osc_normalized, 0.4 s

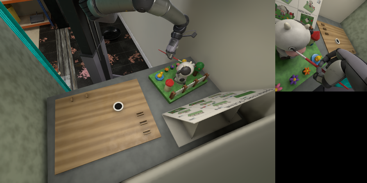R 512 -159 147, 14 6 -99, -45 -88 -12, 0, tips 15 30 90, 16 44 92, 5 38 54, -8 36 48. Base. Camera 411 -794 702, -9 53 -84, 98 19 1

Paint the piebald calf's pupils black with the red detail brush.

[0.005, 0.030, 0.004, 0.000, 0.000, 0.000, 1.00, 0.000, 0.000, 0.000, 0.000, 0.000, 0.000, 0.000, 0.000, 0.000, 0.000, 0.000, 0.000, 0.000, 0.000, 0.000]
